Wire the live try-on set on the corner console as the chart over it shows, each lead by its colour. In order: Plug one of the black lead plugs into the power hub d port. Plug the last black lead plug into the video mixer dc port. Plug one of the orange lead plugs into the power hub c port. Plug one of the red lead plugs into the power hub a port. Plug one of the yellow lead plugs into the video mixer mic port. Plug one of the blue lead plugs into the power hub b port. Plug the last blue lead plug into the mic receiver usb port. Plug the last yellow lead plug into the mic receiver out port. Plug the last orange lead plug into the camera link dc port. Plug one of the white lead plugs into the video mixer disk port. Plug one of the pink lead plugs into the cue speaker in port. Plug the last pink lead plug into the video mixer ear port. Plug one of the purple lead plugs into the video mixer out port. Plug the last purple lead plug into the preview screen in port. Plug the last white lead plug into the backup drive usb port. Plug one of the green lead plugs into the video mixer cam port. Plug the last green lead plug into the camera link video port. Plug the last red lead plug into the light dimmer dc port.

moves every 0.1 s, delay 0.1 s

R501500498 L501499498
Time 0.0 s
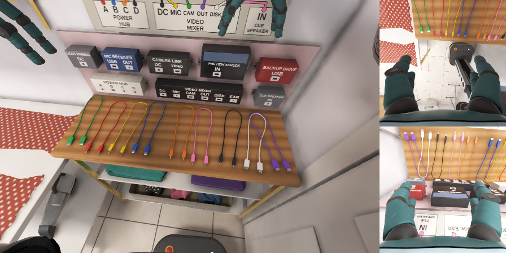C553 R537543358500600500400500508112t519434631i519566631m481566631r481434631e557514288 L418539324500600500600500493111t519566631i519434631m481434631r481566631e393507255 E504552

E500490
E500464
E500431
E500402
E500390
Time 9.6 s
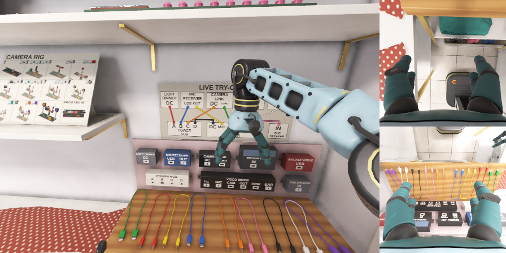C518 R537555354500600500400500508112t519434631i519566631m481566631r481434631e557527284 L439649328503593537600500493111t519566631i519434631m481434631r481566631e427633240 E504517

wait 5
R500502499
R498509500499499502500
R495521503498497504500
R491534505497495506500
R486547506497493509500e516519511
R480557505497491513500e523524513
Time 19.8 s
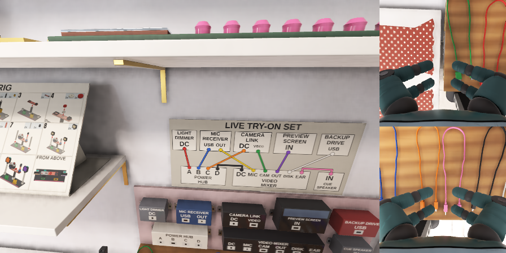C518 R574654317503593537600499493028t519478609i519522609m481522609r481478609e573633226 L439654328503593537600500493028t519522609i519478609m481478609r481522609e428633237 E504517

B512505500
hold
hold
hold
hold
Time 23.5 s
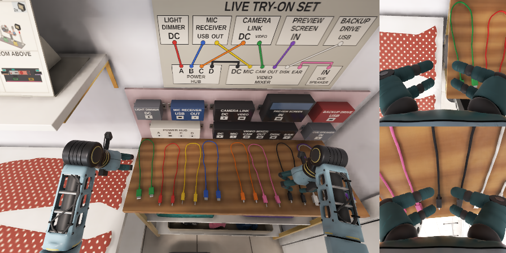C549 R602663311500600499599500484024t519480609i519520609m481520609r481480609e583618239 L433642328500593537600500499028t519522609i519478609m481478609r481522609e427621237 E500549

hold
R497503495
R495507491
R493510487499501500500
R493511487e498501487
R495511490
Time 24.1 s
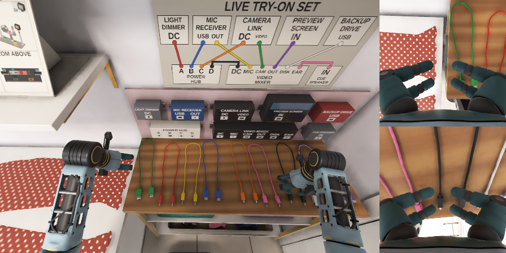C549 R601665309500600498599500484024t519480609i519520609m481520609r481480609e582618237 L433642328500593537600500499028t519522609i519478609m481478609r481522609e427621237 E500549

R497510494
R499510497
R499509499
R500510499
R500509499
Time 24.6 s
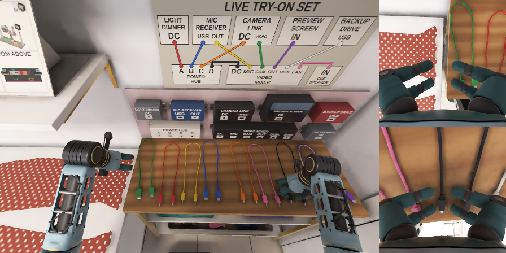C549 R600670307500600498599500484024t519480609i519520609m481520609r481480609e582619234 L433642328500593537600500499028t519522609i519478609m481478609r481522609e427621237 E500549

R500506499
hold
Rt500500501
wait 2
R500501501500499500500
R500498503
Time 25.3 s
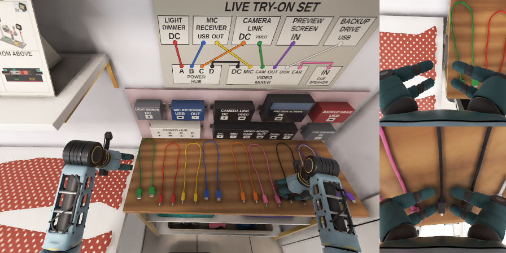C549 R600671307500600498599500484024t519480608i519520609m481520609r481480609e582619234 L433643328500593537600500499028t519522609i519478609m481478609r481522609e427621237 E500549

R501499505i500500501
R501500506t500500501i500500501
Rt500500501
hold
hold
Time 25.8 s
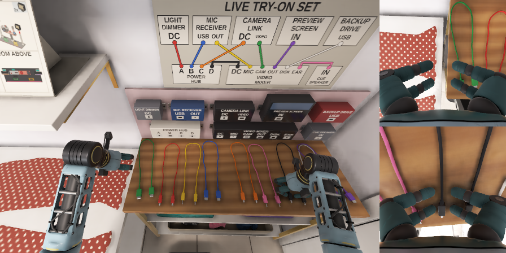C549 R600671309500600498599500484023t519481609i519520609m481520609r481480609e582618236 L433642328500593537600500499028t519522609i519478609m481478609r481522609e427621237 E500549

Rt500499501
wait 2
Rt500505500i500495500m500495500r500505500
hold
Rt500505500i500495500m500495500r500505500
Rt500505500i500495500m500495500r500505500
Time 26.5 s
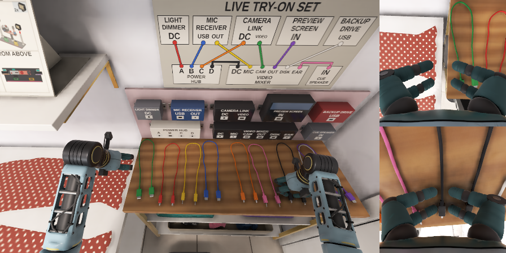C549 R600671309500600498599500484015t519485609i519516609m481517609r481483609e582618236 L433643328500593537600500499028t519522609i519478609m481478609r481522609e427621237 E500549

Rt500505500i500495500m500495500r500505500
Rt500505500i500495500m500495500r500505500
Rt500505500i500495500m500500499r500500499
Rt500505500i500495500m500500499r500499499
R500501499500499500500t500505500i500495500
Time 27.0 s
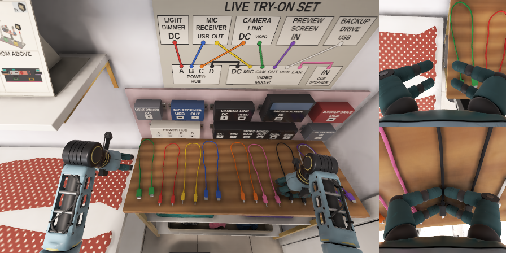C549 R600671309500600498599500484001t519492609i519509609m481513609r481487609e582618236 L433642328500593537600500499028t519522609i519478609m481478609r481522609e427621237 E500549

R500500499t500505500i500495500
Rt500505500i500495500
Rt500502498i500496497m500496498r500504498
Rt500506494i500490492m500490494r500510494
Rt500510490i500484486m500485489r500515489
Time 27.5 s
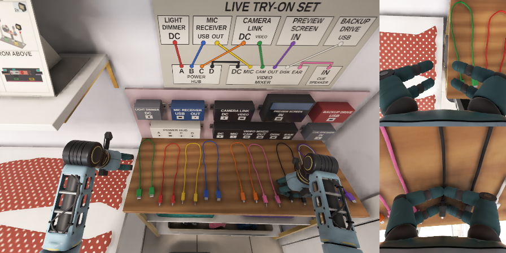C549 R600671309500600498599500485000t519494610i519508610m481513609r481487609e582618236 L433643328500593537600500499028t519522609i519478609m481478609r481522609e427621237 E500549

R500500499i500484486m500485488r500515488
R500497499r500515489
R500494499m500486489
R500490499
R500487499
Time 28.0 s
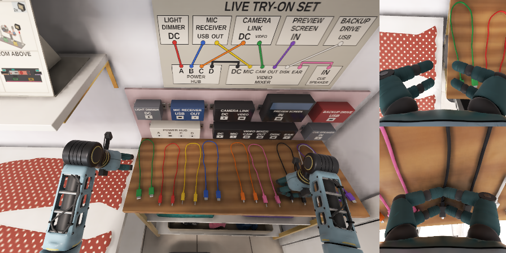C549 R600670309500600498599500485000t519495609i519507609m481511608r481488608e582618236 L433642328500593537600500499028t519522609i519478609m481478609r481522609e427621237 E500549

R500484500
R500485500r500514489
R499489499
R499495499
hold
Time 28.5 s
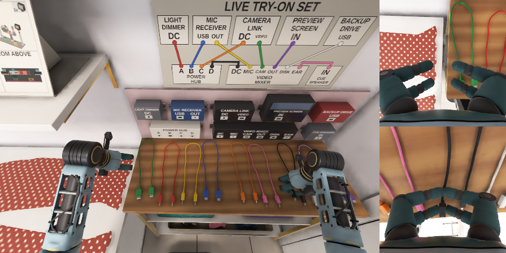C549 R600665309500600498599500485000t519495609i519507609m481511608r481488608e583618236 L433642328500593537600500499028t519522609i519478609m481478609r481522609e427621237 E500549

hold
R490496503500494500500
R479492508500486500500
R466487513500477500500
R458485515500470500500
R453485515500466500500i500485488
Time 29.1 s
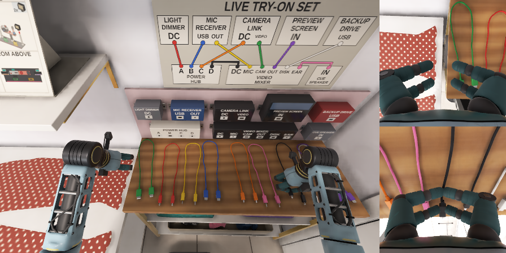C549 R595663312500600498600500498000t519495609i519507609m481511608r481488608e582618238 L433642328500593537600500499028t519522609i519478609m481478609r481522609e426621237 E500549

R452486514500464500500
R452488512502462500500
R453488510504462500500
R454490508504462500500
R454491507503462499500
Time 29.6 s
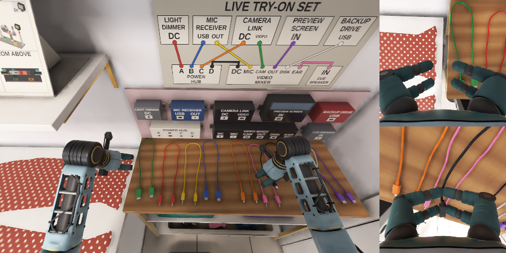C549 R576657318502600500588498547000t519495609i519507609m481511608r481488608e583617243 L433642328500593537600500499028t519522609i519478609m481478609r481522609e427621237 E500549

R455492506501461499500
R456493505500461499500
R457494504500461499500
R458495502500461499500
R460495502500461499500
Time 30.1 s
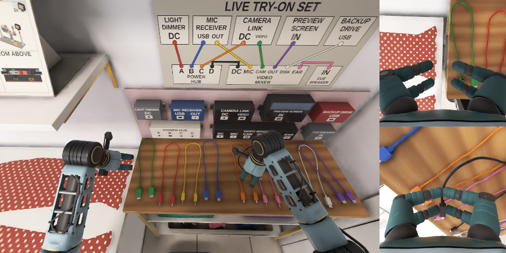C549 R557654321504600503550495587000t519495609i519507609m481511608r481488608e583616249 L433643328500593537600500499028t519522609i519478609m481478609r481522609e427621237 E500549

R461495501500461498500
R461496501500461498500
R461496501500461498500
R462497502500461499500
R463497502499462499500
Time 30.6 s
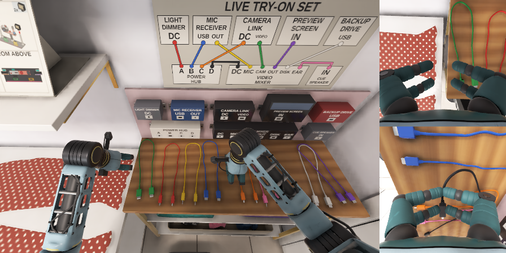C549 R541653322505600505495495600000t519495609i519506609m481511608r481488608e581615258 L433642328500593537600500499028t519522609i519478609m481478609r481522609e427621237 E500549

R463497502497462499500
R463497502495462499500
R463497504496461499500
R464497505497461500500
R464498507499462500500
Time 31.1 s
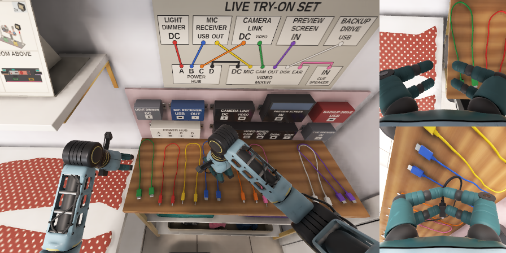C549 R525652323504600503443500582000t519495609i519506609m481511608r481488608e575612268 L433642328500593537600500499028t519522609i519478609m481478609r481522609e427621237 E500549

R465498510500462501500
R465498515500463501500
R468499520500463501500
R473499528501464500500
R480500535501466500500
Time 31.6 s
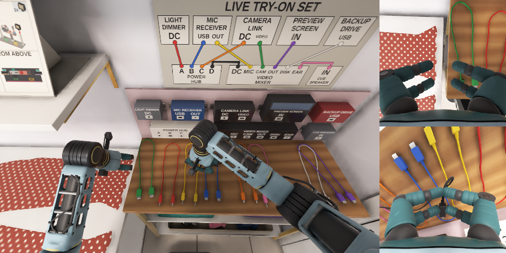C549 R511651329502600503409501540000t519495609i519506609m481511608r481488608e567606278 L433642328500593537600500499028t519522609i519478609m481478609r481522609e427621237 E500549

R488500538501472501500
R494500537501479501500
R498500529501488501500
R500500521
R501499512
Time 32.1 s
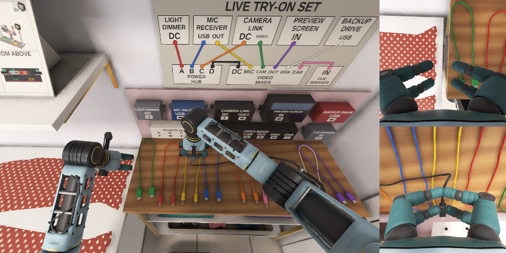C549 R505652343501600504400501503000t519495609i519506608m481511608r481488608e559598287 L433643327500593537600500499028t519522609i519478609m481478609r481522609e427621236 E500549

R501499505
hold
hold
hold
R500499504
R499499508
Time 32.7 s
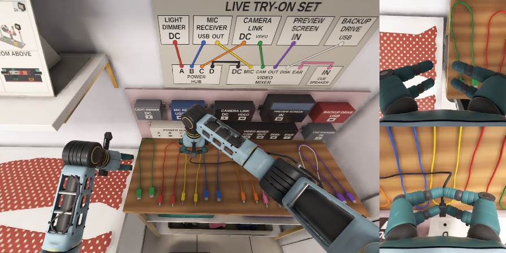C549 R505652347500600504400500502000t519495609i519506608m481511608r481488608e557596288 L433643327500593537600500499028t519522609i519478609m481478609r481522609e427621236 E500549

R498499512
R498500513501499500500
R498499511
R500499508
R500499506
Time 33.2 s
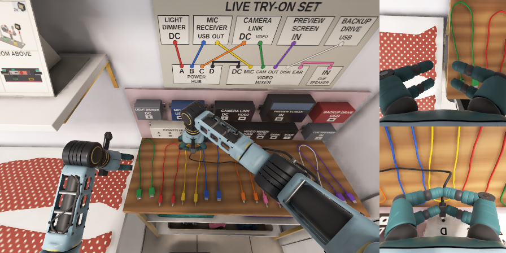C549 R505652351500600505400500502000t519495609i519506608m481511608r481488608e554593290 L433643327500593537600500499028t519522609i519478609m481478609r481522609e427621236 E500549

R501499506
R501499506
R501499506
hold
hold
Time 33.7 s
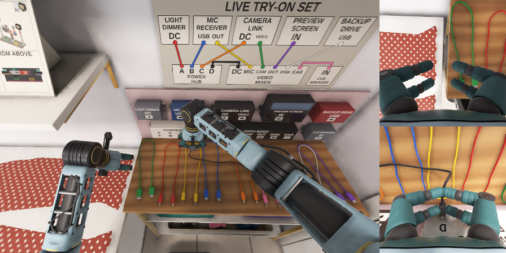C549 R504652354500600505400500502000t519495609i519506608m481511608r481488608e552591292 L433642328500593537600500499028t519522609i519478609m481478609r481522609e427621237 E500549

hold
hold
R501500505
R501500507
R501500509
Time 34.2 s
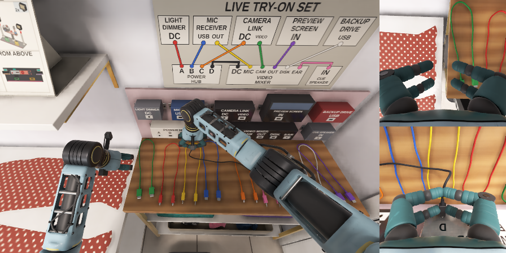C549 R504652355500600505400500502000t519495609i519506608m481511608r481488608e551591292 L433642328500593537600500499028t519522609i519478609m481478609r481522609e427621237 E500549

R501501510
hold
hold
hold
hold
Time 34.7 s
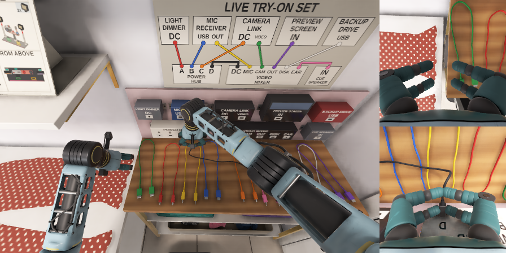C549 R504652357500600506400500502000t519495609i519506608m481511608r481488608e549590294 L433642328500593538600500499028t519522609i519478609m481478609r481522609e427621239 E500549

R502500503
R502499499
R502499497
R501499496
R501499496
hold
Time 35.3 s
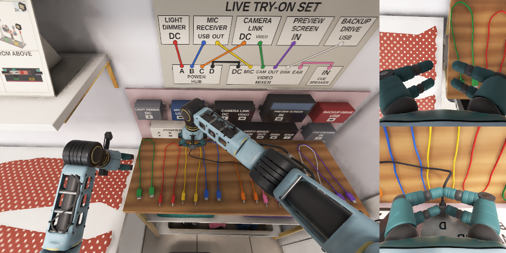C549 R504652355500600506400500502000t519495609i519506608m481511608r481488608e551591292 L433643328500593537600500499028t519522609i519478609m481478609r481522609e427621237 E500549

hold
hold
R501500499502500501500i500487488
R501500500504500501500t500504495i500492493m500491493r500509493
R501499500t500493499i500504498m500501498r500500498
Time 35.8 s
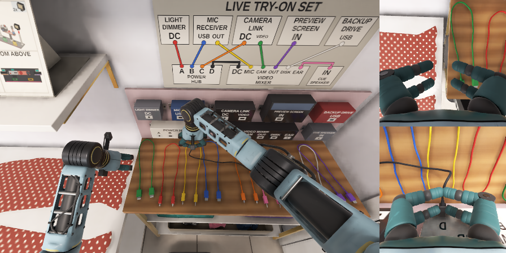C549 R504652355500600506400500502000t519495609i519506608m481511608r481488608e551591291 L433643327500593537600500499028t519522609i519478609m481478609r481522609e427621236 E500549

R501497500t500486500i500513501m500508501r500493501
R501492498500500500500t500485501i500515501m500509500r500492501
R501484493499500500500t500490501i500514502m500508501r500492501
R501476479497500500500t500496501i500506501m500504501r500496501
R501471463497501500500i500501500m500501500
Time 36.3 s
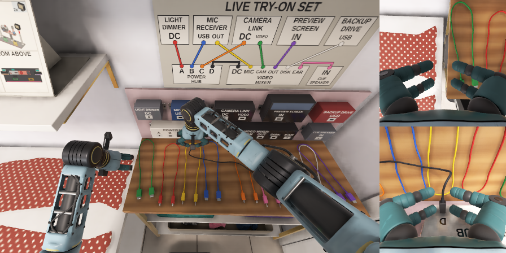C549 R504649354500600508400500502025t519479609i519520609m481520609r481480609e553592291 L433643327500593537600500499028t519522609i519478609m481478609r481522609e427621236 E500549

R501475446497506500500t500501500i500499500
R500484436499513500500t500501500
R500495435501522500500e522528475 L501499499
R501502439504528501500
R508508446505532502500
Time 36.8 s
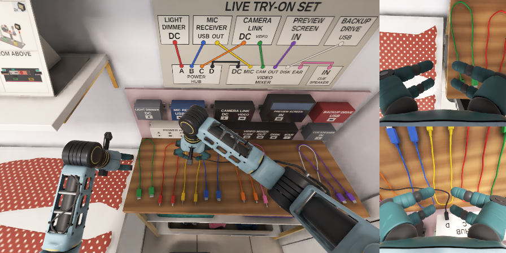C549 R504642333500600508402499518024t519480609i519520609m481520609r481479609e563600284 L433642327501593537600500499028t519522609i519478609m481478609r481522609e427621237 E500549

R515511452506534502500
R525513461507535503500
R533512470507536504500
R539511479505536504500
R541509486502536505500
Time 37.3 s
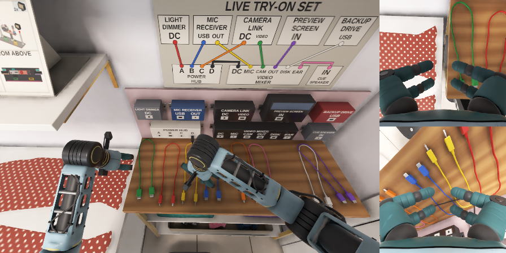C549 R512646316502598517422491561024t519480609i519520609m481520609r481479609e573611270 L433642328501593537600500499028t519522609i519478609m481478609r481522609e427621237 E500549

R542508490500536505500
R542506493499536505500
R542505495499536505500
R543504497500536505500
R543504497500536505500
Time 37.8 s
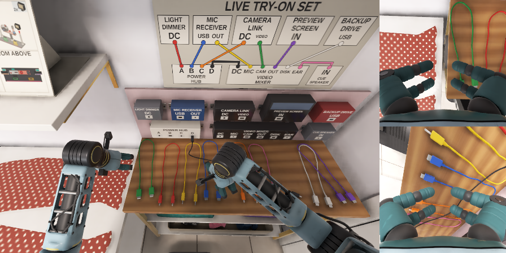C549 R529649313503599516463486592024t519480609i519520609m481520609r481479609e582614256 L433642328501593537600500499028t519522609i519478609m481478609r481522609e427621237 E500549

R543503498500536505500
R544503498497537505500
R544503499495537505500
R545504499495537504500
R546503499497536504500
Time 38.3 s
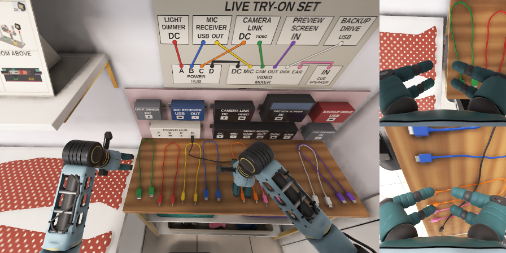C549 R547650312502599511516489598024t519480609i519520609m481520609r481479609e588615246 L433642328500593537600500499028t519522609i519478609m481478609r481522609e427621237 E500549

R546503499499536503500
R547502499500536503500
R549503498500536503500
R550503498500537503500
R551503498500536503500
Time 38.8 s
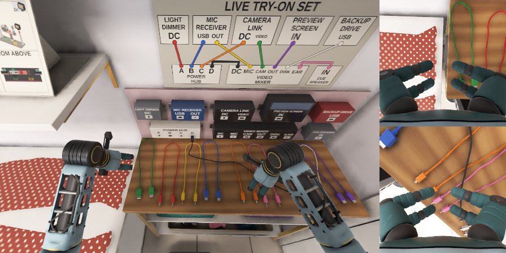C549 R566652312501600508564493577024t519480609i519520609m481520609r481479609e589615237 L433642328500593537600500499028t519522609i519478609m481478609r481522609e427621237 E500549

R552503498500536503500
R554503498500535503500
R555504497500535502500
R557505497498535502500
R559508496495534501500
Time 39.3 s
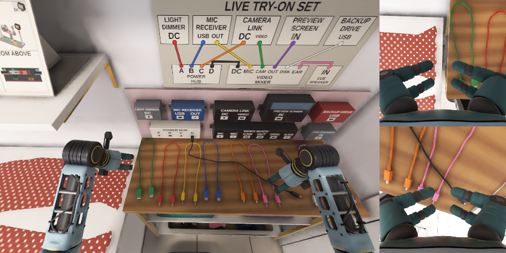C549 R589653311500600508594497535024t519480609i519520609m481520609r481479609e588616232 L433642328500593537600500499028t519522609i519478609m481478609r481522609e427621237 E500549

R561513496493533501500
R559518496492530501500
R545524497494525500500
R529527498497518499500
R513521498499511499500
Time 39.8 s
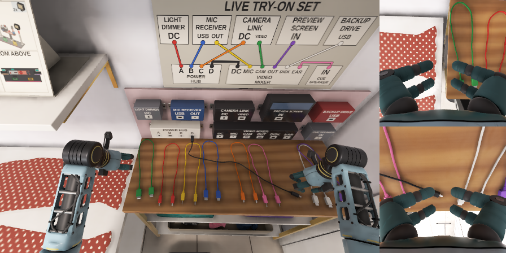C549 R611660309498600499600501492024t519480609i519520609m481520609r481479609e589615237 L433642328500593537600500499028t519522609i519478609m481478609r481522609e426621237 E500549

R504511499
hold
hold
hold
hold
hold
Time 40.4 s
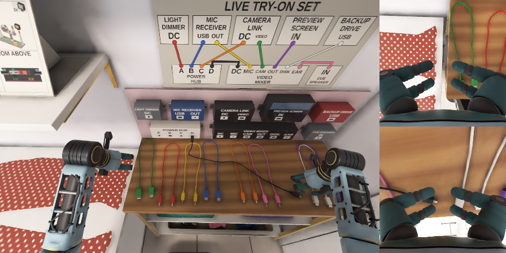C549 R614664309499600498599501485024t519480609i519520609m481520609r481479609e589615238 L433642328500593537600500499028t519522609i519478609m481478609r481522609e426621237 E500549

R499499500
hold
R499498500
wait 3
R496500501500492499500e505497498
R492500502500483499500
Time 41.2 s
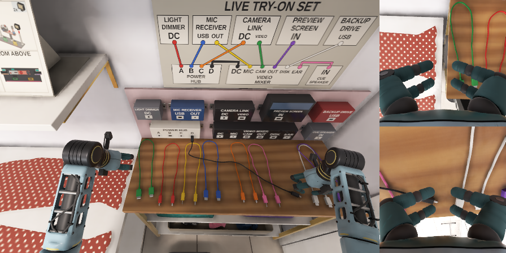C549 R614664309499600498599501485024t519480609i519520609m481520609r481479609e589615238 L433642328500593537600500499028t519522609i519478609m481478609r481522609e426621237 E500549

R488499502500472499500
R486499502500465500500
R486499501500461500500
R486499501500460500500
R487499500500460500500
